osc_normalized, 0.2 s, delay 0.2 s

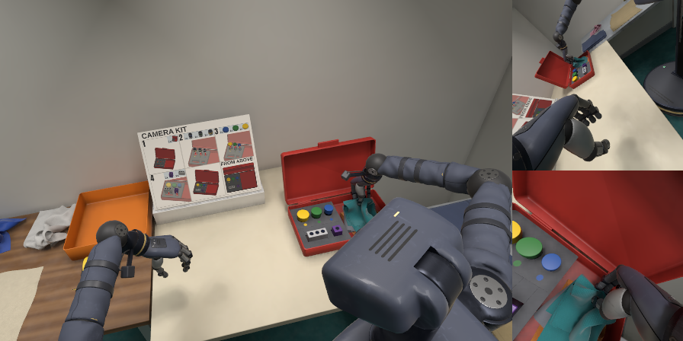R 590 -388 64, -29 5 -96, 94 -19 -29, 0, tips 15 46 122, 21 60 126, 4 57 125, -13 55 122, -28 57 110. L 524 304 173, 0 0 -100, 2 100 0, 41, tips 15 -19 124, 21 -75 125, 4 -75 125, -13 -74 122, -27 -77 110. Base. Camera -77 249 977, 72 -26 -64, -39 -92 -7

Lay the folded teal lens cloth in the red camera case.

[0.000, 0.000, 0.000, 0.000, 0.000, 0.000, 0.16, -0.001, 0.010, -0.001, 0.000, 0.000, 0.000, 0.002, 0.017, 0.001, 0.000, -0.003, -0.006, 0.005, 0.015, -0.005, 0.000, 0.000, 0.000, 0.000, 0.000, 0.000, 0.15, 0.000, 0.000, 0.000, 0.000, 0.000, 0.000, 0.000, 0.000, 0.000, 0.000, 0.000, 0.000, 0.000, 0.000, 0.000, 0.000, 0.000, 0.000]
